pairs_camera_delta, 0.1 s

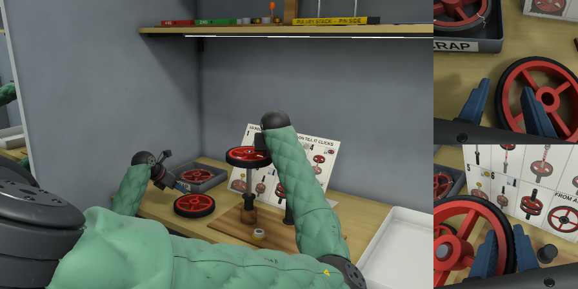R 179 35 1233, 5 44 90, 100 1 -6, 21. L -142 173 1438, 57 51 65, 63 23 -74, 41. Base. Camera 680, -2 -95 -31

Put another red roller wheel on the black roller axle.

R: position x=+1 y=+42 z=+13 rotation rx=+0.1 ry=-0.1 rz=+0.2 grip=-20 | L: position x=+0 y=+0 z=+0 | base forward=+0 left=+0 turn_left=+0.0
